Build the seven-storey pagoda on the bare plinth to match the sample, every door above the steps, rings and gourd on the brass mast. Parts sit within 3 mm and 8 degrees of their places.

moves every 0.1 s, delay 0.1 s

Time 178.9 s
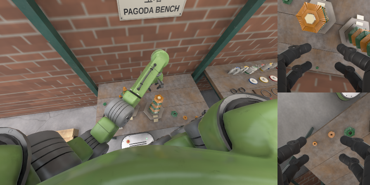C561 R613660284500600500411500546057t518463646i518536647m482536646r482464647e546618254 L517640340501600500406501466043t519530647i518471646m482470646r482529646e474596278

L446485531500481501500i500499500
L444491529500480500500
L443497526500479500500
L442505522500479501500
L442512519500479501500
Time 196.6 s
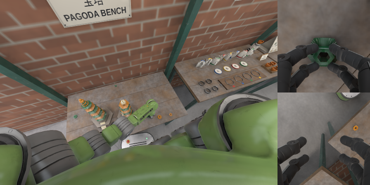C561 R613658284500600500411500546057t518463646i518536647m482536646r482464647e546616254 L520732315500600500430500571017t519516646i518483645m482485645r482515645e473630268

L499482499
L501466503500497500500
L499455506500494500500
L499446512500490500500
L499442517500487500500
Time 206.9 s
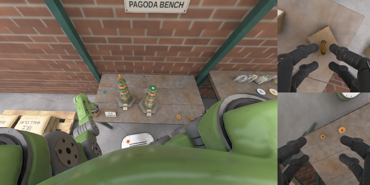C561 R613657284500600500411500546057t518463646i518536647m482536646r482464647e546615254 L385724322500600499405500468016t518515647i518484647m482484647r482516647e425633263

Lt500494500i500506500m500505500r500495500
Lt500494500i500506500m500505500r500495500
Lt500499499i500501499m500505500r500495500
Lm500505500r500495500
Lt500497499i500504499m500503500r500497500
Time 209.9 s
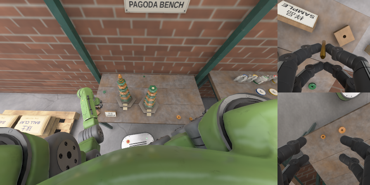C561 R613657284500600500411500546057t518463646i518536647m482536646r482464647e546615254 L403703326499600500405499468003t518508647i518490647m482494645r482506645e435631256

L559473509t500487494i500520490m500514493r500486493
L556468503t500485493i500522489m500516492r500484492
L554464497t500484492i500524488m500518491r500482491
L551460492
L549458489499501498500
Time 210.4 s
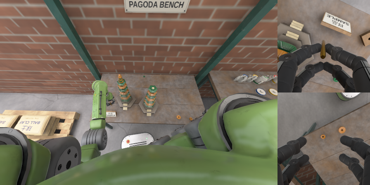C561 R613657284500600500411500546057t518463646i518536647m482536646r482464647e546615254 L434686329499600500405499468002t518508647i518490647m482495645r482505645e442626252

L550458493
L552461499
L553464505
L555465510
L555465514
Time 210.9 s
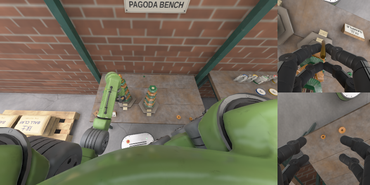C561 R613657284500600500411500546057t518463646i518536647m482536646r482464647e546615254 L461665327500600500405500469002t518508647i518490647m482495645r482505645e446616253

L554465516t500487493i500521490m500515492r500485492
L553464516499500499500t500485492i500523488m500517491r500483491
L552463516i500524488
L552463517
L552466517
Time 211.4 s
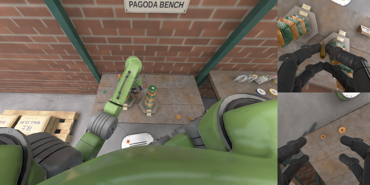C561 R613657284500600500411500546057t518463646i518536647m482536646r482464647e546615254 L490646335500600499405500469002t518508647i518490647m482495645r482505645e458601269

L551474516
L547484515
L538495513
L527502509
L513504505
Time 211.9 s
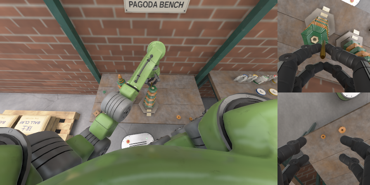C561 R613657284500600500411500546057t518463646i518536647m482536646r482464647e545615254 L516634344500600498405499469002t518508647i518490647m482495645r482505645e473588282

L503502501
Lt500487494i500521490m500515493r500485493
Lt500491496i500515494m500509496r500491496
Lt500493497i500513495m500506497r500494497
hold
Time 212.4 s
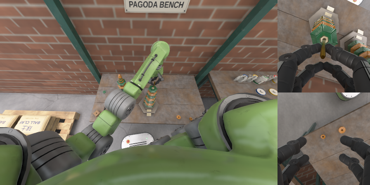C561 R613657284500600500411500546057t518463646i518536647m482536646r482464647e546615254 L519635345501600499405500469003t518508647i518490647m482495645r482506645e476588284

L499501500m500507497r500493497
hold
hold
hold
L499505499500500499500
L499508499500500498500
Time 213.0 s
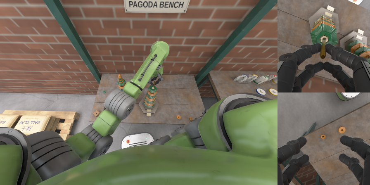C561 R613657284500600500411500546057t518463646i518536647m482536646r482464647e545615254 L519635345501600499405500469003t518508647i518489647m482494645r482506645e475588284

L498508499
L499505499
L499505499
L500505499
L500506499
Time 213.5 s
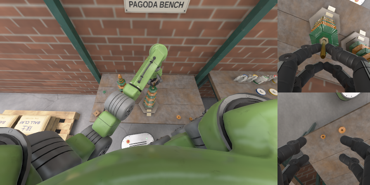C561 R613657284500600500411500546057t518463646i518536647m482536646r482464647e545615254 L519639345502600499405502469003t518508647i518489647m482494645r482506645e475591284

L499507499
L499508499
L499508499
hold
hold
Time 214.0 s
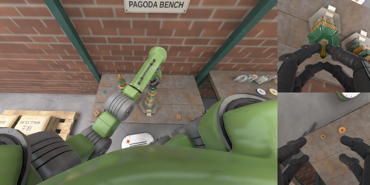C561 R613657284500600500411500546057t518463646i518536647m482536646r482464647e545615254 L519643345502600499405502469003t518508647i518490647m482494645r482506645e474593283

Lt500493497i500511495m500506497r500494497
Lt500498499i500504499m500502499r500498499
Lt500501500i500499500m500499500r500501500
L500498499t500501500m500499500r500501500
L500490499t500502500i500498500m500498500r500502500
L500480500t500499500i500501500m500500499r500500499
L499468499t500502500i500497500m500497500r500503500
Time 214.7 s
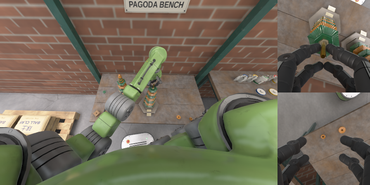C561 R613657284500600500411500546057t518463646i518536647m482536646r482464647e545615254 L519641345502600499405502469007t518511647i518488648m482492646r482508646e474592283

L499460499500500501500t500508500i500492500m500491501r500509501e503478503
L499462499t500514499i500487499m500485501r500515501e505481505
L499472499500500502500t500516499i500485499m500481501r500519501e504485505
L499485499t500517499i500483499m500481500r500519500
Lt500511500i500489500m500487500r500513500
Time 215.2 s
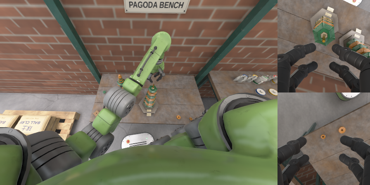C561 R613658284500600500411500546057t518463646i518536647m482536646r482464647e545616254 L519624345501600500405501469032t518524647i518476647m482479646r482522646e476583285

hold
L499500500m500497500
B500500499
B502496492
B505490479
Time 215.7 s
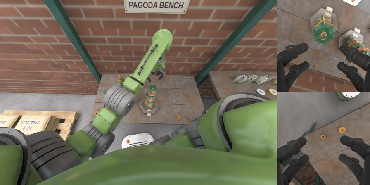C561 R613658284500600500411500546057t518463646i518536647m482536646r482464647e545616254 L519623345500600499405500469053t518535647i518466647m482466646r482534646e476582285

B508482465
B511475452
B514469441
B515465432
B516463427
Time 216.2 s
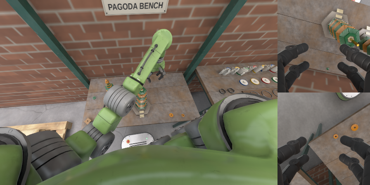C561 R613658284500600500411500546057t518463646i518536647m482536646r482464647e546616254 L519623345501600499405500469053t518535647i518466647m482465646r482534646e477582285

B516463427
B515464429
B514466434
B513471442
B510477454
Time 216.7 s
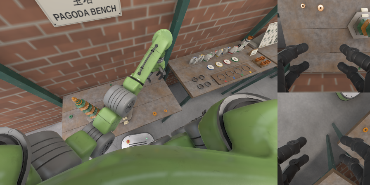C561 R613658284500600500411500546057t518463646i518536647m482536646r482464647e545616253 L519623345500600499405500469053t518535647i518466647m482465646r482534646e476582285

B507484468
L496499497 B504491482
L496499497500500499500
hold
hold
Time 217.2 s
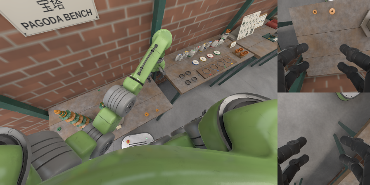C561 R613658284500600500411500546057t518463646i518536647m482536646r482464647e544616253 L518623345500600499405500469053t518535647i518466647m482465646r482534646e475582285

hold
hold
hold
hold
hold
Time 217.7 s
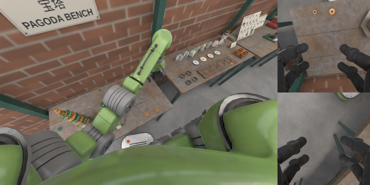C561 R613658284500600500411500546057t518463646i518536647m482536646r482464647e545616253 L519623345501600499405500469053t518535647i518466647m482465646r482534646e476582285

L498509497
L498520494
L497532490
L497542488
L496552485
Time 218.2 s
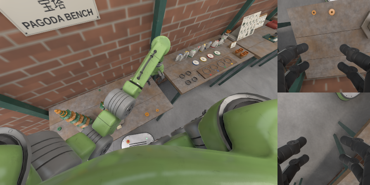C561 R613658284500600500411500546057t518463646i518536647m482536646r482464647e545616254 L518631343501600499405500469053t518535647i518466647m482465646r482534646e475588283

L495557484
L495560483
L496560483
L496560482
L496560482501501500500
